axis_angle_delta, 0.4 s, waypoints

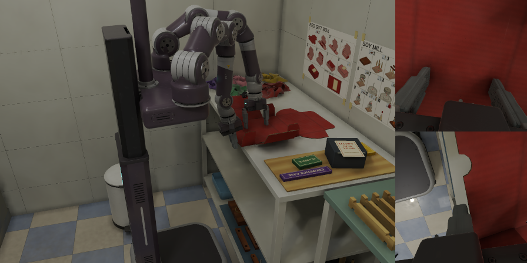R 301 4 -11, 20 -9 -97, 98 -1 21, 0. L 452 110 17, 0 -21 -98, -100 1 0, 93. Base. Camera -213 -1230 768, 24 85 -47, 96 -29 -3

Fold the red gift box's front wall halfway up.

right position: 0.6 0.0 1.7; rotation: 0.43 -0.90 -0.02 0.1
left position: 0.0 0.0 -0.7; rotation: -0.57 0.77 0.29 0.6; gripper: 9.4
base: 0.0 0.0 0.0
